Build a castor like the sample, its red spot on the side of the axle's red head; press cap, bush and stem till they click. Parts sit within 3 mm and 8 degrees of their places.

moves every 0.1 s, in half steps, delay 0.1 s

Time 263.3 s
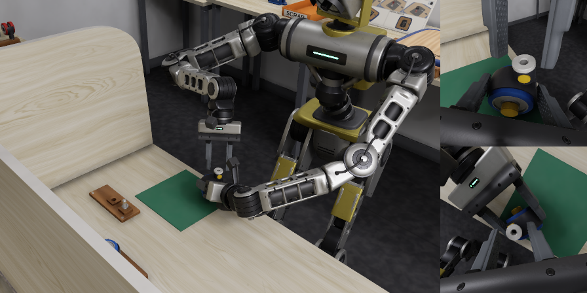C532 R503685519498595468400499506041e470647599 L498700521459538583590534528068e588663497

R418498472500522500500
R406508468500526500500
R400514466500526500500
R400514466500526500489
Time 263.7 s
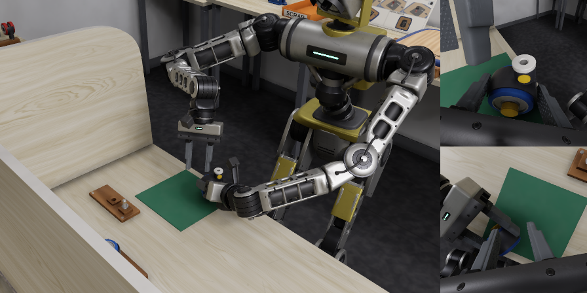C532 R487684513493595469402500521041e470645598 L498700521459538583590534528068e588663497

R402514465500526500500
R402512465500528500500
R402512465500528500500
R403512467498526501500
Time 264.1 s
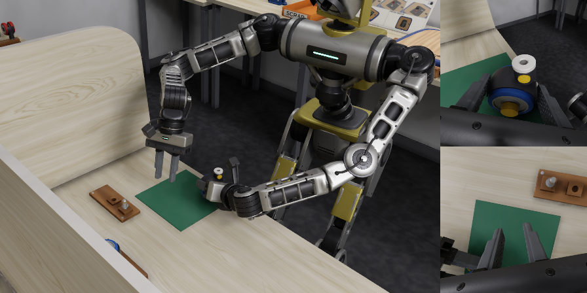C532 R466687506488595471408500540030e470644593 L498700521459538583590534528068e588663497

R410512470499524503500
R422510474499522503500
R442508480500516500500
R461506487500510500500
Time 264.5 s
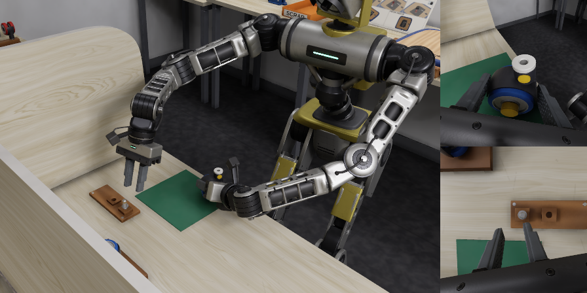C532 R448689500483595474416500554030e472643584 L498700521459538583590534528068e588663497

R481502493
R495500496
hold
hold
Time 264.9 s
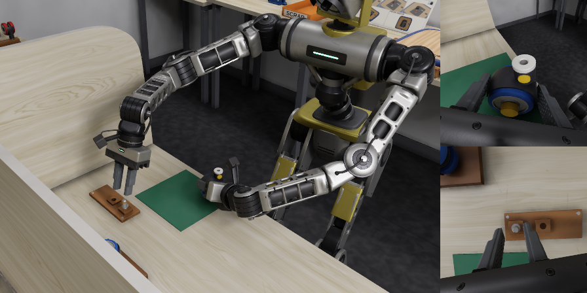C532 R442690498482595475419500559030e473642580 L498700521459538583590534528068e588663497

R500522500
R498542501
R500550500
R500544500
